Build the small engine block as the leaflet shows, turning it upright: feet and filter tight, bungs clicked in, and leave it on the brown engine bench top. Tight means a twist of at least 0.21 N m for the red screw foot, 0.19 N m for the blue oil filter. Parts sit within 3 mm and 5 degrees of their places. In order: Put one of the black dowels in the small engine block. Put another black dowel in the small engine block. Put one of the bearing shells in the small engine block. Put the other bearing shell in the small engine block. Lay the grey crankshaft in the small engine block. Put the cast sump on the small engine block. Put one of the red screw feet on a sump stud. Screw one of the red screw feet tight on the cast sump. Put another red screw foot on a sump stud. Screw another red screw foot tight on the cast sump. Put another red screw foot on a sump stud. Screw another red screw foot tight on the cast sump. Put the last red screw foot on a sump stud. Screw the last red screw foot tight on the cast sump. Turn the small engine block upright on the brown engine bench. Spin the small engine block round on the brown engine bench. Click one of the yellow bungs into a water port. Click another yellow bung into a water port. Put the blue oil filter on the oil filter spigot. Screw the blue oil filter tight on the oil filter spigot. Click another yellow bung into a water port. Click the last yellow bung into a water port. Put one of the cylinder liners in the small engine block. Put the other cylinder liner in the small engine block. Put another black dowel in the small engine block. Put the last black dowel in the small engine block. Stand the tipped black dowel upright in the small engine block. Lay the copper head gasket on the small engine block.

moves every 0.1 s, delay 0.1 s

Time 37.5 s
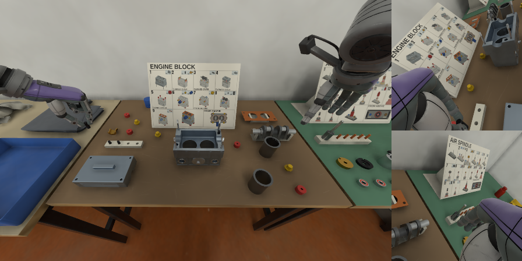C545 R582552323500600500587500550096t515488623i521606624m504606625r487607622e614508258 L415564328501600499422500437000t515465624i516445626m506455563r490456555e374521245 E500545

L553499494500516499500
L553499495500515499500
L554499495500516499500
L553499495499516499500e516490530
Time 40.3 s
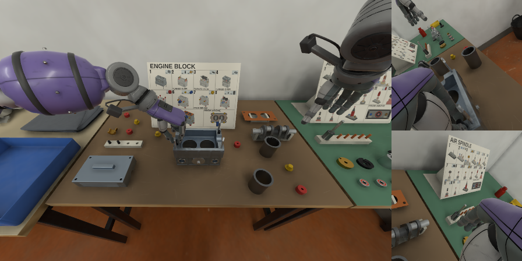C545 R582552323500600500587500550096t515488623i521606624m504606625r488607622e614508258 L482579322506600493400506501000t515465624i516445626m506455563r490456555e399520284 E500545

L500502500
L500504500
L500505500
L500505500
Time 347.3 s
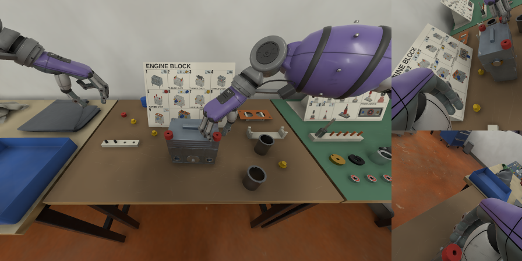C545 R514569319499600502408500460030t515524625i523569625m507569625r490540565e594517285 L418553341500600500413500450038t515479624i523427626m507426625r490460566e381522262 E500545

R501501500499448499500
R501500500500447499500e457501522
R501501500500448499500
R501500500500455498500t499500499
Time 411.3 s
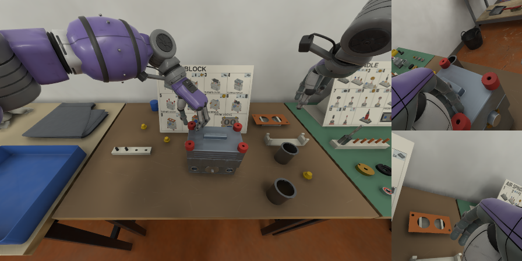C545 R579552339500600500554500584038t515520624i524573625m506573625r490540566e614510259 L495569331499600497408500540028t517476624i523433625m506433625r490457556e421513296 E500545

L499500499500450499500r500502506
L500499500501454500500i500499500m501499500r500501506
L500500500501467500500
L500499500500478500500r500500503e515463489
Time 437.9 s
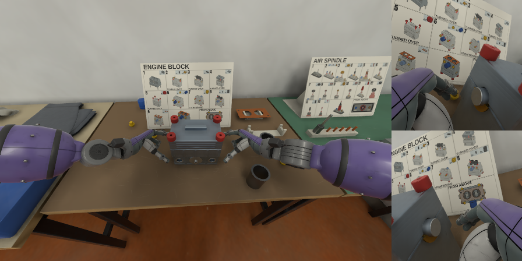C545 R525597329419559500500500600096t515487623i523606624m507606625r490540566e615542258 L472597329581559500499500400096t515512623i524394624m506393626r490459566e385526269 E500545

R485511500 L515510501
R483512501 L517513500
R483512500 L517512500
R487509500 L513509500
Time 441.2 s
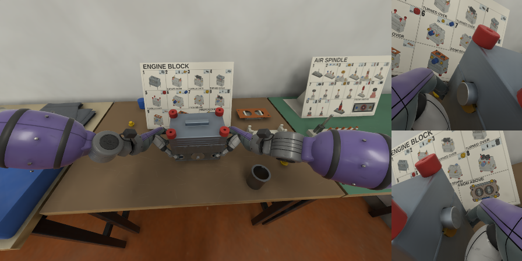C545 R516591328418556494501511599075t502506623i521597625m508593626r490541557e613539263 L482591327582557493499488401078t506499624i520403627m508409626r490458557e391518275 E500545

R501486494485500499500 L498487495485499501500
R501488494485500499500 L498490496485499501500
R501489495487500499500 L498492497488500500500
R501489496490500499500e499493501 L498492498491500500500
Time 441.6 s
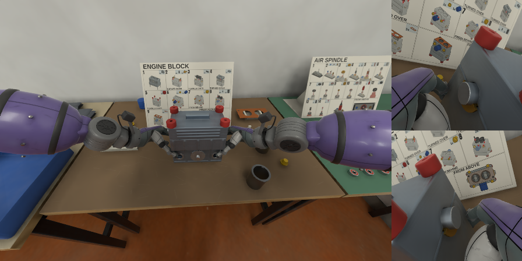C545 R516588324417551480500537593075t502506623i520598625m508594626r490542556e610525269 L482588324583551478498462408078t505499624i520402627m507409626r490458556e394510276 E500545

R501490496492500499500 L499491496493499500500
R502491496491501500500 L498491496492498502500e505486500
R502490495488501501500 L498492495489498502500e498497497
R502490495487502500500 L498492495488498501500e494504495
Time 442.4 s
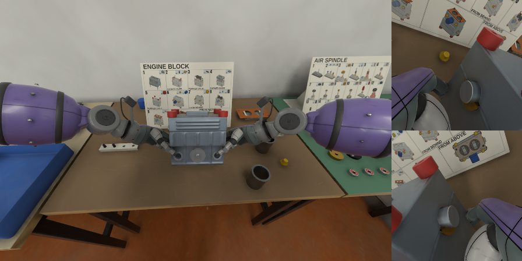C545 R515586320414536465499568574075t502507623i521600625m507594626r490542556e610528269 L482586320586536464498432427078t506497625i521400626m507408626r490458556e391515275 E500545

R502489495487504501500 L498490496487495500500e498506499
R502489496487504500500 L498490496488495500500
R503489497487505500500 L498490497488494500500e499502499
R503489496487505500500 L499491496487494500500e499502500
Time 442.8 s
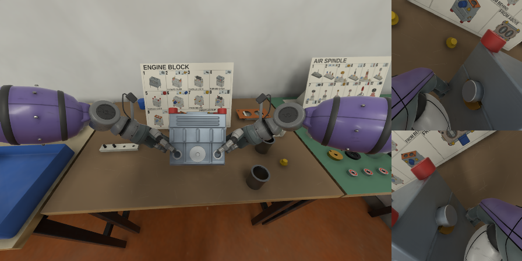C545 R515584318411522461497584554075t503508623i521601624m507595626r490542556e609529271 L482584318589522460497416446078t507497625i522399626m506408626r490458556e390521274 E500545

R503489496487506499500 L499490496487494501500e499501498
R502487497488506499500 L498489496488494501500e498500497
R502488496487506498500 L498489497488494502500e498501497
R502489497489506497500 L498491497490494502500e499502499
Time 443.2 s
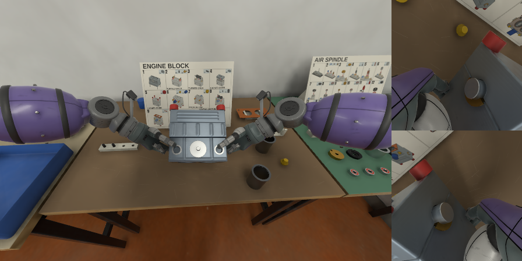C545 R515581317408511462496593535075t505509624i522602624m506594625r490542556e608529271 L482581317591511461497406465079t510497625i522398625m506408626r490458556e389523274 E500545

R502492498495504497500 L499493498495496503500
hold
Rt506536494i500474504r499501500
Lt499465497i501523505r499499500
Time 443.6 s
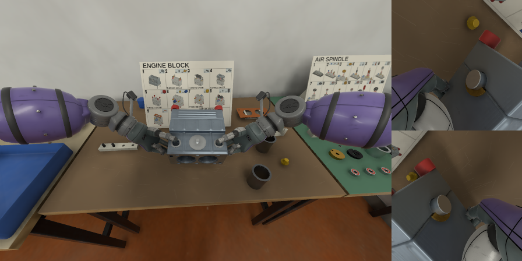C545 R515579316406504465496597522074t514510624i522605623m505591625r490542556e608528271 L482578316593505464497403478079t518496626i521394624m505410625r490458556e389524274 E500545

hold
R502492499502502496500 L498493498502498504500
R502490498496503496500e500490500 L498491497496497503500e499497497
R503489498492505497500e499489500 L498489497492495503500e499500499
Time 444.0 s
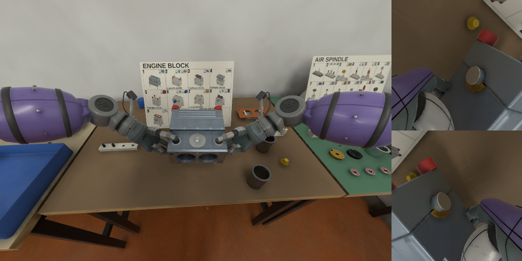C545 R515578316406504466496598520073t516510625i522605623m505591625r489543556e608528271 L482578316594505465497402479079t519495626i522393624m505410625r489457556e389524274 E500545

R503489498490506497500t500534493 L498489497490495503500
R503489497489506496500 L498489497489495503500
R503487498490506496500 L499487497489495503500e499499499
R503487499490505496500 L499486497489495503500
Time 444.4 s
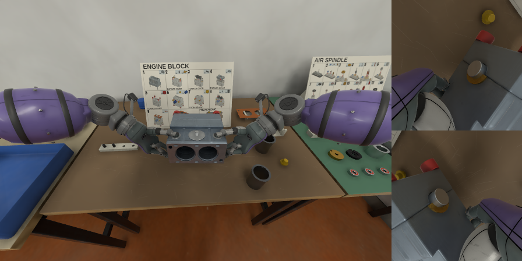C545 R515576316404496473497600497072t525511624i521607622m505589625r489543556e607528273 L482577316596498472499400502078t525493626i522389622m504410625r489457556e389527274 E500545

R503488499490505496500e502499497 L498487497489495502500t493469497
R503487499490505496500t493533494i501470505 L498486498489495502500e498501497
R503488499490505496500 L499487498489495503500e498506497
R503488499490505496500e501501499 L499487498489496503500
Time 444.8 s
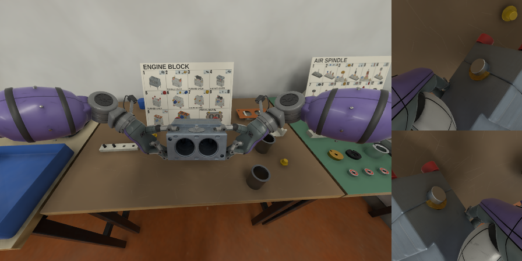C545 R515574316402493482498597475071t529512624i521608622m504589625r489543556e606529273 L482574317598494481499403525077t529491626i522388622m504410625r489457556e389530274 E500545

R502487500490505496500e501504499 L499486499489496503500
R503487500490504495500e501504499 L499486499489496503500e501500501
R503486500489504495500e500502500 L499485499489496503500e501504501
R502487501489504496500e500502500 L499486500488497503500e502504502
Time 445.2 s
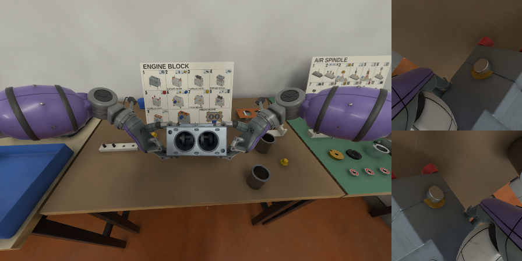C545 R515571317401493490499589454070t532513624i522608622m504589625r489543556e606532274 L482571317599495490500411545077t532491626i522388622m504410625r489457556e390531275 E500545

R502488501489504496500e499502501 L499486500488497503500e502503502
R502488502489504496500e498503502 L499486501488497502500e503503503
R502487502489504496500e498503502 L499486501488497502500e503503503
R502487502488503496500e497502503 L499486501487497502500
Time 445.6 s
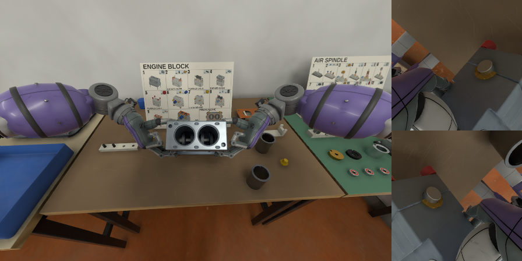C545 R515569318400495495499578438070t533513624i522608622m505589624r489543556e605534275 L482569319600497495500421561077t532491626i524388622m505410625r489457556e391533276 E500545

R502487503488503496500e496498505 L499486501487498502500
R503488503488503496500e495496506 L500486502487498502500e506503507
R503488504488503496500e495495506 L500487502486498502500e506504506
R502488504487502496500e494495507 L499487502486499502500e507500506
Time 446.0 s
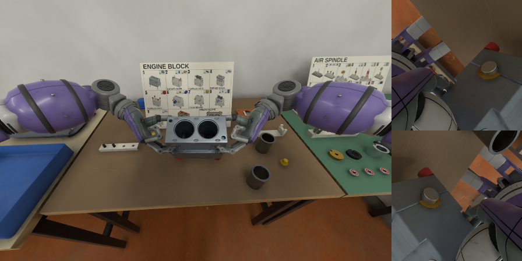C545 R515566321400499500499561421071t533513624i524607622m506589624r489543556e602535278 L482566321600501501500438579076t531491626i525389622m506411625r489457556e394535279 E500545

R502488504486502496500e492496508 L500487502485499502500e508497509
R502489504486502496500e492496508 L500488502485499502500e509497510
R502489505486502497500e491497508 L500488503485500501500e510498511
R501489505487501497500 L500488503485500501500e510499509
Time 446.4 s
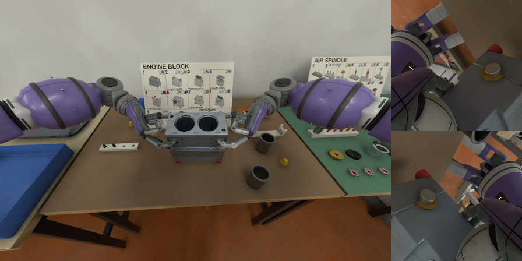C545 R515565323400504502500543410071t533512624i525606622m506589624r489543556e599535281 L482565323600506502501455590077t532493626i525391623m507411625r489457556e397535282 E500545

R501490505487501498500 L499489503486500501500
R501491503489501498500e493507505 L499490502488500500500
R502491501492501498500 L500490500491500499500e506507504
R502492500495501499500 L500491499494500499500e503507501
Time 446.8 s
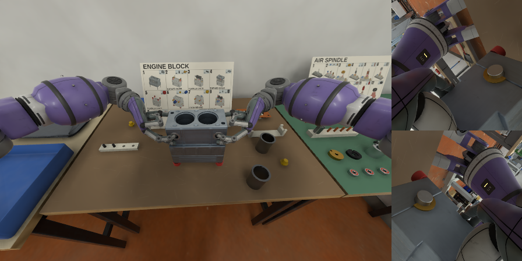C545 R515564326400506501500525403071t533511624i525604623m508589624r489543556e594537285 L481564326600509501501474596077t530494626i526393624m508411625r489457556e402536285 E500545

R502492499 Le501501501
hold
hold
hold
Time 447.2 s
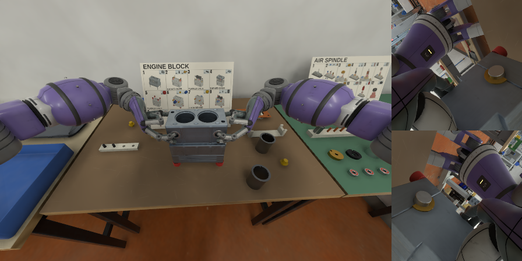C545 R515564326400507501500521402071t532511624i525604623m508589624r489543556e593538285 L481564327600509501501478598077t529494626i526394624m508411625r489457556e403538286 E500545

R502497497501501499500 L500495496
R502501497 L500499496500500499500
R501503497501501500500 L500502496501500499500
R501502497502501500500 L500501496501500498500
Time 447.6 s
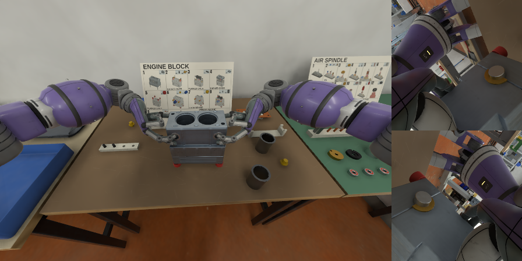C545 R515566326400507501500522402071t532511624i525604623m508589624r489543556e593539285 L482567326600510501501477597077t529494626i526394624m508411625r489457556e403539286 E500545

R501502497 L500501496501500498500
R502502497502501500500 L500501496501500498500
R502503497 L500502496
R502503497502501500500 L500501496501500498500
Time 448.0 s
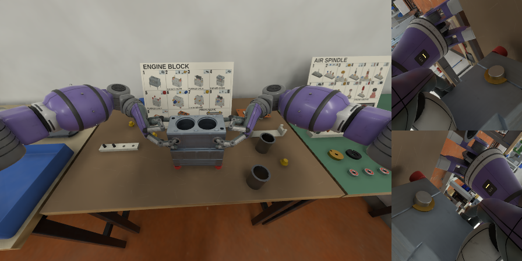C545 R515570326400507502500524403071t532511624i525604623m508589624r489543556e593541285 L481570326600509501501476597077t529494626i526394624m508411625r489457556e403541285 E500545

R501503497 L500501496
R501502498 L500501496501500499500
R501500498501501499500 L500500496
R502499498 L500498497
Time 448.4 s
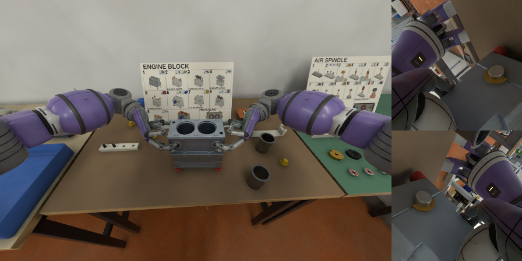C545 R515574326400507502500525403071t532511624i525604623m508589624r489543556e593543285 L481574326600509502501474597077t529494626i526394624m508411625r489457556e403542285 E500545

R502498498 L500496497500500498500
R502498498 L500497497
R501498498 L500498497
R500499498 L499500497
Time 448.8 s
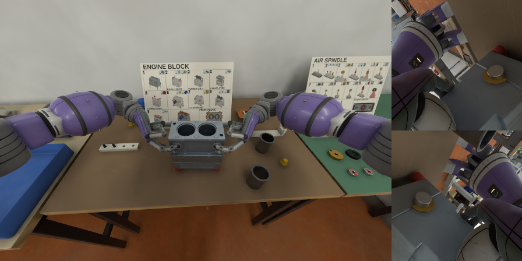C545 R516576326400507502500526403071t532511624i525604623m507589624r489543556e592544285 L482576326600508502501473596077t527495626i524394624m507411625r489457556e403543286 E500545

R500500499 L498501497
R499501499 L498502497
L497502497
Lt494466497m500514498
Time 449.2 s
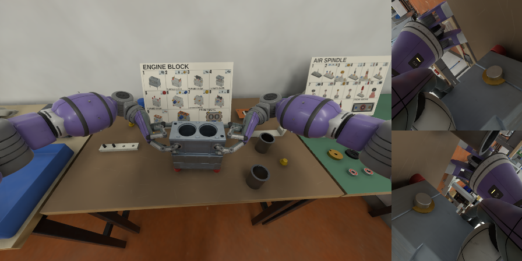C545 R516577326400506502500525403070t530511624i524603623m506588624r489543556e592544285 L482576326600508501501474597077t525496626i522395624m506412625r489457556e404544286 E500545

R498497499501501499500
hold
R498501499t493526497i499481504m500490500 L497505498t496474499i501515504m500510499
Rt497509500i500494502m500496500 Lt498491501i500505502m500504500
Rt500499500i501500500m500501500 Lt501500500i501500500m500499500
Ri500501500m500502500 Lt501500500i501499500
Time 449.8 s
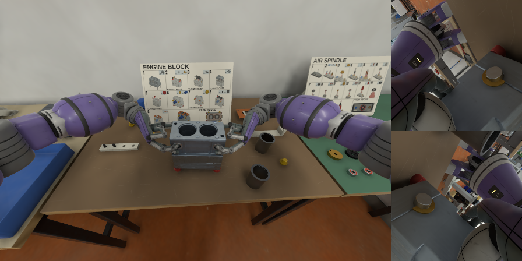C545 R516577326400506502500526403072t530510624i524604623m506588624r489543556e592545285 L482577326600508501501474597079t525497626i521395624m506412626r489457556e404544286 E500545

Rt499499500i500501500m500503501 Lt501500501i501499500m500498500
Rt499499500i499501501m500503501 Lt500500501m500498500
Rt497494500i499500501m499506501r500499502 Lt498505500m500493500r500501502
Rt490483500i499497502m499513502r500499505 L499502498t494509498i502501501m501483499r500501505
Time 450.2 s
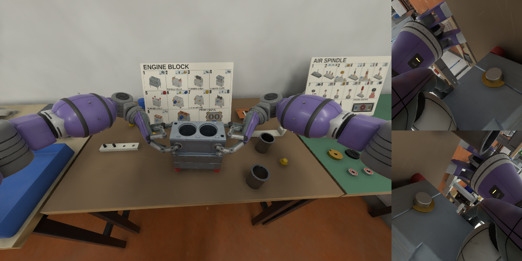C545 R516577326400506502499527404077t531507624i524609622m507590624r489543556e592544285 L482577326600508502500474596086t525502626i522393624m506409626r489457556e404545286 E500545

Rt487479498i499496502m499519501r501497506 Lt492510497m501480498
Rt489486498i499494502m499516500r501498507 Lt490510496m501490499r501501505
Rt494495498i499491503m500506499 Lt494504498m500499500r501501505
Rt497500500i499491503m500499500r500500504 Lt498501500
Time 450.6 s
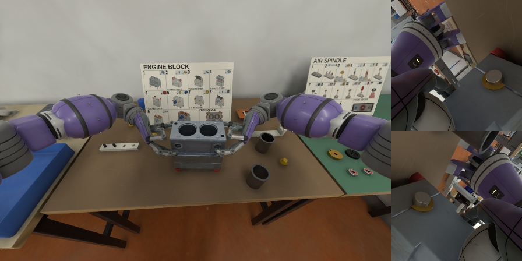C545 R516577326400506502500527404096t519488623i524612622m506608625r490540562e593544285 L481578326600508502500474597096t517512623i523394624m506390625r489458561e404545286 E500545

Rt498500500i500492503 Lr500501503
Ri500492503 Lt501499501m500501500
Ri500491503m500499500 Lr500501501
Ri499490503
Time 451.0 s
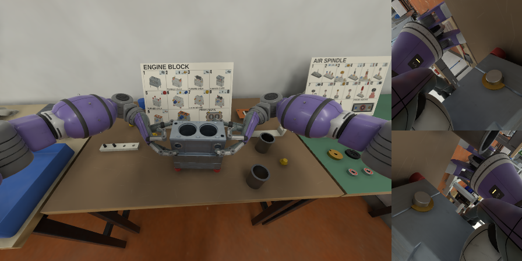C545 R516577326400506502500527404096t516487623i524609623m506607625r490540566e593544285 L481578326600508502500474597096t515513623i524394624m506393625r490459565e404545286 E500545

Ri499489503
Ri499489503
Ri499488503
Ri499486504
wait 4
Rt499501500
hold
hold
Rt500503501
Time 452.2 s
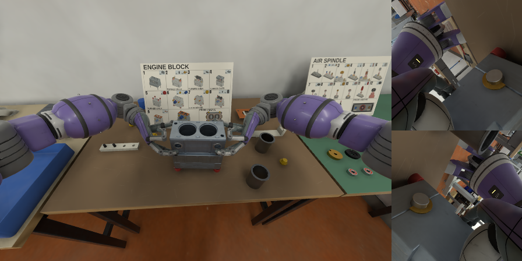C545 R516577326400507502500526403096t515486622i524605624m506607625r490540566e593544285 L481578326600508502500474596096t515512623i524394624m506394625r490460566e404545286 E500545

Rt500503501
hold
Rt500504501
hold
hold
hold
Rt500503500
Rt499501500
Rt499500500
Rt499500500
Rt499501500
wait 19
R499503502 L499501501
R501503502 L496500501
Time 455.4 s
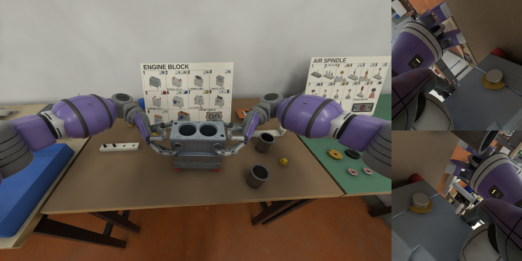C545 R516577326400506502500526403096t514482619i524605624m506607625r490540566e593544285 L481578326600508502500474596096t515512623i524394624m506394625r490460566e404545286 E500545

R505502502 L493500500
R512502502 L487499500
R520502502 L481499500
R524502501t500502501i499489502 L478499501
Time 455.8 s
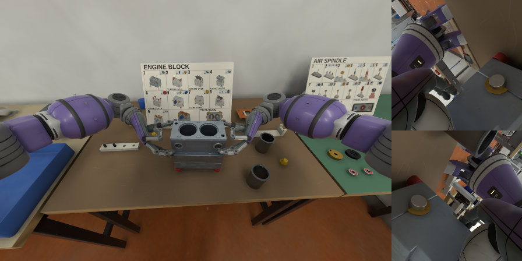C545 R521576326400506503499526404096t514484620i523600626m506607625r490540566e595544284 L476577326600507502500474596096t515512623i524394624m506394625r490460566e402544285 E500545

R523503500t501503503 L479499501e493495495
R518504500 L485499500
R511504499t501502502i501503500 L490499500
R505503499502499499500i501511498 L495500499503501500500
